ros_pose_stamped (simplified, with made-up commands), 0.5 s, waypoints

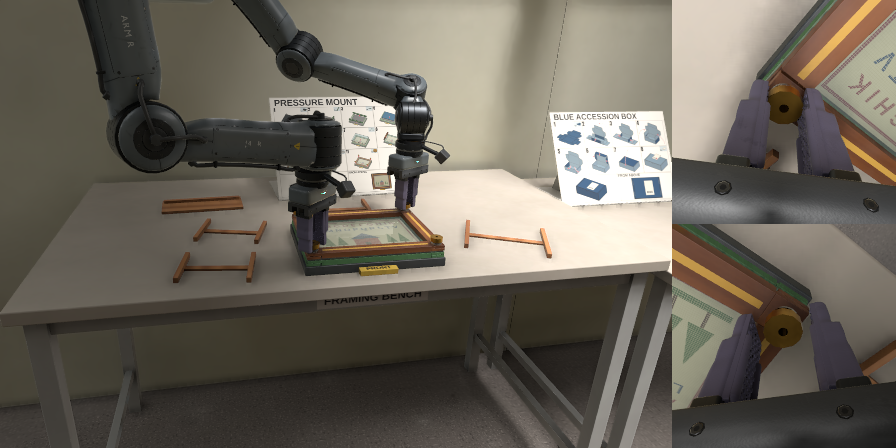R 293 -30 67, 0 0 -100, -52 -86 0, 38. L 499 234 67, 0 0 -100, -72 -70 1, 24. Base. Camera 372 -981 485, -3 93 -37, 100 4 3
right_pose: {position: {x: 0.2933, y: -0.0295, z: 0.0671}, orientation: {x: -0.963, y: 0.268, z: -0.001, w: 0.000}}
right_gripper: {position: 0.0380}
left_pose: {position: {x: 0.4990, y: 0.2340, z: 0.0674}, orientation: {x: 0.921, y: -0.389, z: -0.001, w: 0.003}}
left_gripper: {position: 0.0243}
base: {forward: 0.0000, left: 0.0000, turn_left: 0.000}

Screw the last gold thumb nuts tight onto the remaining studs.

right_pose: {position: {x: 0.2942, y: -0.0285, z: 0.0665}, orientation: {x: -0.960, y: 0.279, z: -0.002, w: 0.001}}
right_gripper: {position: 0.0000}
left_pose: {position: {x: 0.4989, y: 0.2340, z: 0.0666}, orientation: {x: 0.922, y: -0.388, z: -0.001, w: 0.003}}
left_gripper: {position: 0.0000}
base: {forward: -0.0001, left: 0.0001, turn_left: 0.000}
